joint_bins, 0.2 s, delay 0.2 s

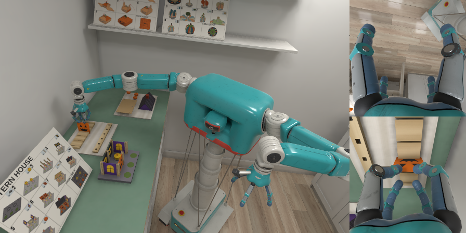R joints 64 67 -63 30 -87 85 -106, 496 -662 110, 1 1 -100, -16 -99 -1, 31, tips 0 -22 123, 21 0 123, 0 22 123, -22 0 123. L joints 79 83 -58 118 -74 97 -35, 385 327 265, 0 0 -100, 0 -100 0, 126, tips 0 73 123, 73 0 123, 0 -73 123, -73 0 123. Torso joints 457. Base. Camera 996 384 934, -66 -48 -58, -64 76 10

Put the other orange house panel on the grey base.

126 121 128 116 128 124 122 42 128 128 128 127 128 128 128 128 128 128 128 128 128 128 128 128 128 128 128 255 128 128 128 128 128 128 128 128 128 128 128 128 128 128 128 128
